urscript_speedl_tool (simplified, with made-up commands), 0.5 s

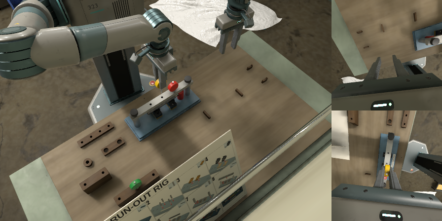R -45 764 553, 0 100 0, -58 0 81, 15. L 219 801 745, 0 100 0, -89 0 -45, 43. Base. Camera 977, -3 87 50, 100 4 0

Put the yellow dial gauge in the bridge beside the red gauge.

right: speedl(in_tool([-0.001, 0.001, 0.029, 0.00, 0.00, 0.00]), a=5)
right: rq_move(239)
left: speedl(in_tool([0.000, 0.000, 0.000, 0.00, 0.00, 0.00]), a=5)
left: rq_move(168)
set_base([0.000, 0.000, 0.000])
